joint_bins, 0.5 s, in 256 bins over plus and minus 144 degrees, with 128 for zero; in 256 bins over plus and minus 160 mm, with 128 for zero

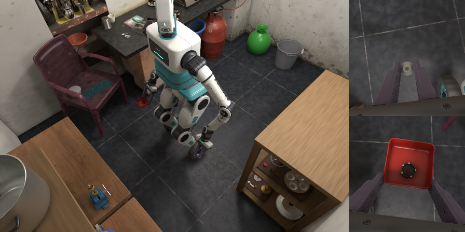R joints -37 28 -20 71 -72 -8 -75, 143 -351 426, 48 0 -88, 1 -100 0, 90. L joints -19 45 -63 72 -51 -27 -57, 125 366 417, 39 3 -92, 9 -100 0, 25. Torso joints 335. Base. Camera 720 1036 2040, -33 -53 -79, -81 58 -5

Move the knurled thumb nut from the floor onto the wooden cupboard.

132 133 121 129 140 124 124 173 130 128 128 128 128 131 129 0 128 127 128 128
